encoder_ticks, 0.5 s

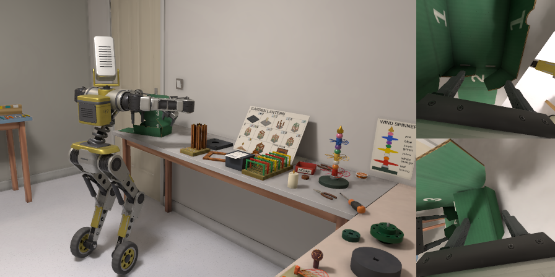R joints 84 57 -88 110 -94 52 -124, 488 -143 110, 35 47 -81, 6 -87 -49, 72. L joints 84 29 -85 92 88 -94 -33, 457 101 83, -5 1 -100, -99 10 5, 88. Torso joints 351. Base. Camera -1573 -1527 620, 86 44 -25, 46 -89 4
3008,2695,1043,3301,980,2640,632,72,3009,2373,1079,3090,3045,978,1676,88,351,0,0,2048

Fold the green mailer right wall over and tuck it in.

3008,2691,1043,3294,984,2642,627,72,2993,2368,1067,3076,3021,1004,1658,79,350,0,0,2048
